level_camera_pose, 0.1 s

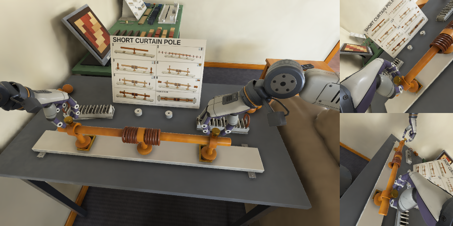R 139 401 309, 1 100 0, -97 1 25, 30, tips 15 24 124, 24 69 125, 6 70 125, -10 40 66, -22 39 59. L -328 401 353, -1 100 0, -37 -1 -93, 29, tips 15 -25 124, 23 -69 125, 6 -69 125, -10 -40 66, -21 -39 60. Base. Camera 558, 0 72 69, 100 0 0
R535600327501600500403501525030t500500500i500500500m500500500r500500500l500500500 L418600338499600500463499407029t500500500i500500500m500500500r500500500l500500500 B500500500

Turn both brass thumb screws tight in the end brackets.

R535600327501600500402501482030t499501500i500499500l501500500 L418600339499600500506500400029t499500500m500501500
